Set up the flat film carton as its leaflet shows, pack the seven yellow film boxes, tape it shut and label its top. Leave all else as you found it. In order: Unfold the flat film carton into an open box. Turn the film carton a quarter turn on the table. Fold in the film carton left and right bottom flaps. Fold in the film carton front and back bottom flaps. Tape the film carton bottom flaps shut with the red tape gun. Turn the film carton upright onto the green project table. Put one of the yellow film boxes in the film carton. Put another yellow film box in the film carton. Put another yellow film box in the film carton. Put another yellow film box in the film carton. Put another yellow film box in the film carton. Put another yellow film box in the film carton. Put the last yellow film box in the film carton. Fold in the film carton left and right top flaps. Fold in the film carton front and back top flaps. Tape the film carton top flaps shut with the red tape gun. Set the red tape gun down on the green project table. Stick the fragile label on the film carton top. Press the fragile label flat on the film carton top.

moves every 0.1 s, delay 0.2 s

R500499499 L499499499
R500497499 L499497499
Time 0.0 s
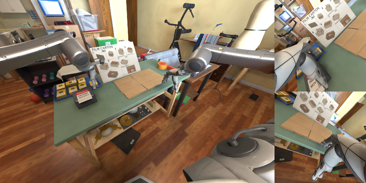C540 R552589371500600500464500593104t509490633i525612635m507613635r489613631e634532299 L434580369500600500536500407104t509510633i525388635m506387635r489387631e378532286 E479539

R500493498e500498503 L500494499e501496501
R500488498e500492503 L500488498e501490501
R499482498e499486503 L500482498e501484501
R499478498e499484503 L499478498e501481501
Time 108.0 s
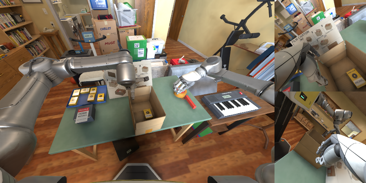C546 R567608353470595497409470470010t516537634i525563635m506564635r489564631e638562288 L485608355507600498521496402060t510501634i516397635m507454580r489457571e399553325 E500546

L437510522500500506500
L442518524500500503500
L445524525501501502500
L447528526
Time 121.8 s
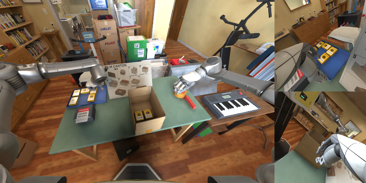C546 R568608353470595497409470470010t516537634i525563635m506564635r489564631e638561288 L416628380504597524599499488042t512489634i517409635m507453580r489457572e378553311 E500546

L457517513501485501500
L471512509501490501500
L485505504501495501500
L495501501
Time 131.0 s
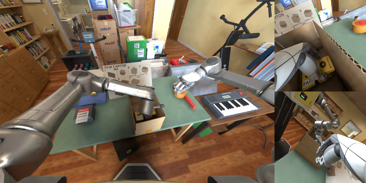C546 R567609353470595497409470470010t516537634i525563635m506564635r489564631e637562288 L521651344526597501521495402034t513485634i517419635m507452568r489453560e433573330 E500546

Lt500499500i500501500
Lt500501500i500499500
hold
Lt500501500i500499500
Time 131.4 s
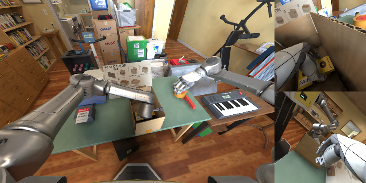C546 R567609353470595497409470470010t516537634i525563635m506564635r489564631e637562289 L521655344526597500521495402036t512487634i517417635m507452568r489453560e433575330 E500546

Lt500501500
Lt499505500i500495500m500500501
Lt499506500i500491500m500501506r500502505
Lt500504500m500502508r500503507
Lt500500499m500501508r500503507
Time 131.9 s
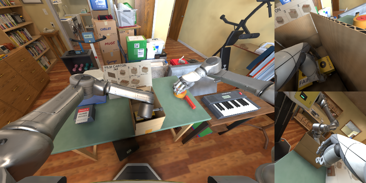C546 R567609353470595497409470470010t516537634i525563635m506564635r489564631e637562289 L521655344526597501521495402043t512491634i517412635m507452570r489453561e433575330 E500546

Lt500498500m500500506r500501506
Li499500500
Lr500500503
Lm500500501
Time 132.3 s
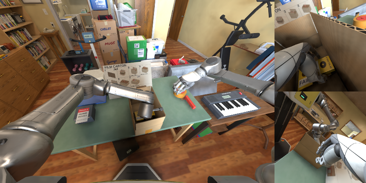C546 R567609353470595497409470470010t516537634i525563635m506564635r489564631e637562289 L521655344526597501521495402044t512491634i517407635m507453579r489456570e433575330 E500546

hold
L499495499
L499489499
L499477499
L500463499
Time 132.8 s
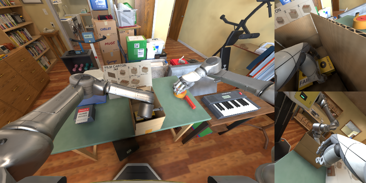C546 R567609353470595497409470470010t516537634i525563635m506564635r489564631e637562289 L521653344526597501521495402044t512491634i516408635m507453580r489456571e433574330 E500546

L500448499e495472506
L499438499
L498433499
L497431500
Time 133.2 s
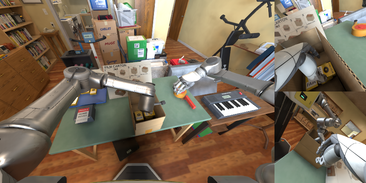C546 R567608353470595497409470470010t516537634i525563635m506564635r489564631e637561289 L521634344526596501521495402044t512491634i516408635m507453580r489456571e431562333 E500546

L489440502499500502500t500499500i500501500
L475454505499500504500t500498500i501504500
L458472510498500507500t500501500i500501500
L443488514498501510500t500501500i500502500
